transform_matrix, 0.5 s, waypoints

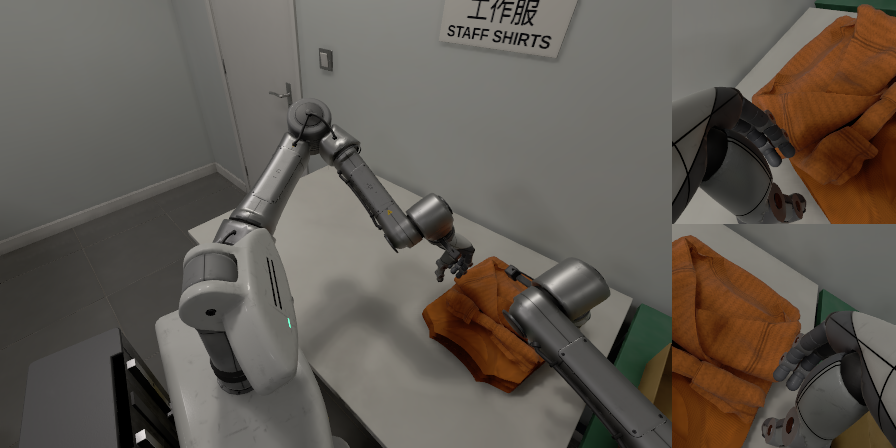R 611 -147 175, -13 0 -99, 99 0 -13, 37, tips 14 24 134, 25 78 135, 6 77 135, -12 78 131. L 591 82 158, -9 0 -100, -99 9 9, 37, tips 14 -24 134, 25 -77 135, 6 -77 135, -11 -78 132. Base. Camera 52 -257 792, 40 67 -63, 85 -53 -2
right matrix: 0.005 0.992 -0.127 0.611 1.000 -0.005 0.001 -0.147 0.001 -0.127 -0.992 0.175; gripper: 0.037; thumb: 0.014 0.024 0.134; index: 0.025 0.078 0.135; middle: 0.006 0.077 0.135; ring: -0.012 0.078 0.131
left matrix: -0.087 -0.992 -0.086 0.591 -0.996 0.088 0.001 0.082 0.006 0.086 -0.996 0.158; gripper: 0.037; thumb: 0.014 -0.024 0.134; index: 0.025 -0.077 0.135; middle: 0.006 -0.077 0.135; ring: -0.011 -0.078 0.132
base: 0.000 0.000 0.000

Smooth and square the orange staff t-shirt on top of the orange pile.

right matrix: 0.005 0.994 -0.106 0.596 1.000 -0.004 0.003 -0.146 0.002 -0.106 -0.994 0.158; gripper: 0.038; thumb: 0.015 0.024 0.134; ring: -0.011 0.079 0.131
left matrix: -0.009 -0.995 -0.101 0.593 -1.000 0.008 0.003 0.072 -0.003 0.101 -0.995 0.158; thumb: 0.014 -0.023 0.134
